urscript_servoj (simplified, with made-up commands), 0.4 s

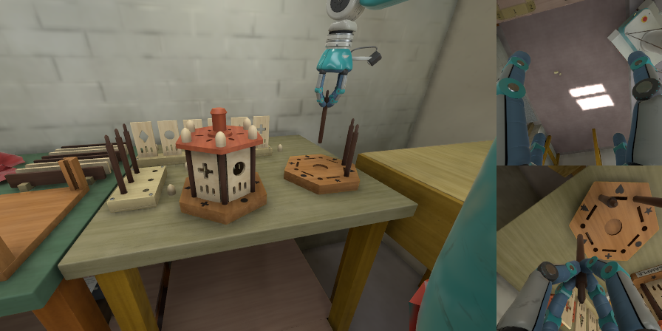R joints 56 106 -61 90 104 -79 -72, 381 -627 191, 6 -4 -100, 31 95 -2, 6, tips 0 -7 123, 9 0 123, 0 13 123, -9 0 122. L joints 82 87 -54 97 106 -109 122, 421 419 339, 0 1 -100, 0 -100 -1, 126, tips 0 73 123, 73 0 123, 0 -73 123, -73 0 123. Torso joints 427. Base. Head -45 24. Camera 142 -75 257, 64 -65 -42, -71 -70 -1
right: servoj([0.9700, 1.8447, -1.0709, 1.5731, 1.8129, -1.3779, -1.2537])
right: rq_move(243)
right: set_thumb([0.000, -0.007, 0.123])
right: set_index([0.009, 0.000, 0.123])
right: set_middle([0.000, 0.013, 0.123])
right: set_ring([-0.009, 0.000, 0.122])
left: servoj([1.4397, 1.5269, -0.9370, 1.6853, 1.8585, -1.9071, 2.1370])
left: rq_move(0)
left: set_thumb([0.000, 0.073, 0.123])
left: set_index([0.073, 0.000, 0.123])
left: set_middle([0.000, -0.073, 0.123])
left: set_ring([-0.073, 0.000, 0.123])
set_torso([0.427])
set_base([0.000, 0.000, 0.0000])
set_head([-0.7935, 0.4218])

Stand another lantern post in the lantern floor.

right: servoj([0.9589, 1.8192, -1.0785, 1.5302, 1.8374, -1.3830, -1.2835])
right: rq_move(255)
right: set_thumb([0.000, 0.010, 0.112])
right: set_index([-0.017, 0.003, 0.104])
right: set_middle([0.001, -0.015, 0.104])
right: set_ring([0.014, 0.003, 0.106])
set_base([0.000, 0.000, -0.0002])
set_head([-0.7922, 0.4215])
